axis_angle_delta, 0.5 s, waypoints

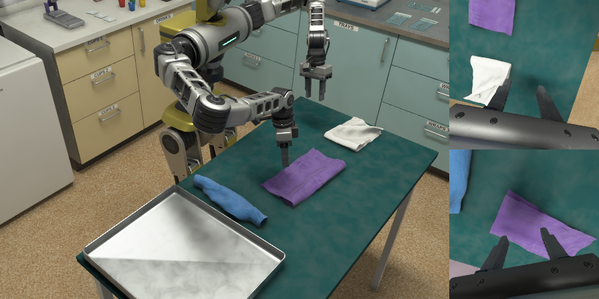R 401 -93 107, 18 -2 -98, -51 86 -11, 60. L 334 242 150, 17 -11 -98, -97 17 -19, 48. Base. Camera 881 -1111 1003, -45 64 -62, 81 58 1

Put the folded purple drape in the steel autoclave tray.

right position: 3.7 5.1 -2.6; rotation: 0.11 0.22 -0.97 32.6; gripper: 6.3
left position: -4.0 7.4 4.0; rotation: 0.08 0.99 -0.09 8.2; gripper: 5.1
base: 0.0 0.0 0.0
